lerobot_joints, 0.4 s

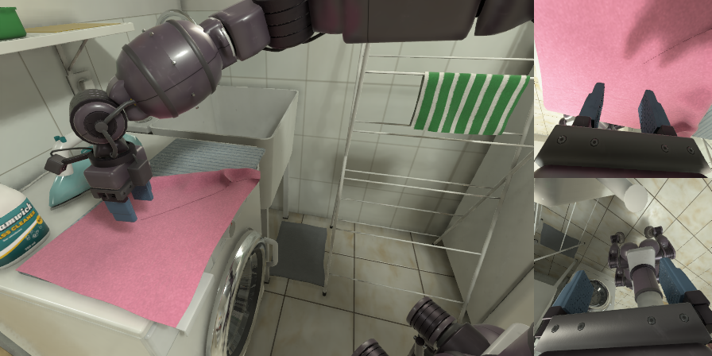R joints 88 27 -77 106 -93 86 -83, 454 73 1069, 0 0 -100, 0 -100 0, 94. L joints -55 69 -104 63 -96 -68 -40, -493 561 940, -1 0 -100, 61 79 -1, 50. Torso joints 281. Camera -451 108 1260, 39 72 -58, 87 -49 -2
{"right_j1.pos": 88.0, "right_j2.pos": 27.1, "right_j3.pos": -76.9, "right_j4.pos": 106.5, "right_j5.pos": -93.4, "right_j6.pos": 86.0, "right_j7.pos": -83.4, "right_grip.pos": 100, "left_j1.pos": -54.6, "left_j2.pos": 69.3, "left_j3.pos": -104.0, "left_j4.pos": 62.9, "left_j5.pos": -96.2, "left_j6.pos": -68.2, "left_j7.pos": -40.4, "left_grip.pos": 53, "t1.pos": 281.0}

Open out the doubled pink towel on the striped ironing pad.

{"right_j1.pos": 88.0, "right_j2.pos": 27.1, "right_j3.pos": -76.9, "right_j4.pos": 106.5, "right_j5.pos": -93.4, "right_j6.pos": 86.0, "right_j7.pos": -83.3, "right_grip.pos": 100, "left_j1.pos": -53.8, "left_j2.pos": 71.6, "left_j3.pos": -104.4, "left_j4.pos": 62.9, "left_j5.pos": -97.4, "left_j6.pos": -68.2, "left_j7.pos": -35.8, "left_grip.pos": 53, "t1.pos": 281.1}
